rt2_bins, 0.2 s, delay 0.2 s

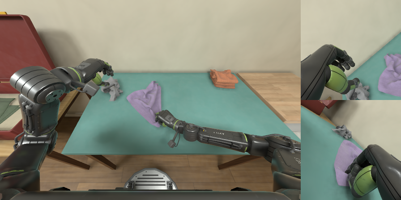R 429 -38 812, 39 39 -83, 59 59 55, 0, tips 22 44 80, 19 43 123, 6 43 75, -10 40 66, -22 39 60. L 453 179 1109, 50 -13 -85, -82 22 -52, 29, tips 15 -25 124, 21 -69 125, 4 -69 125, -13 -69 122, -28 -71 109. Base. Head 0 48. Camera 100 1 1365, 67 0 -74, 0 -100 0

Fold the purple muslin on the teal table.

0 128 128 130 128 128 128 255 128 128 128 128 130 129 128 128 128 128 128 128 128 128 128 128 128 128 128 128 128 178 128 128 128 128 128 128 128 128 128 128 128 128 128 128 128 128 128 128 128 128
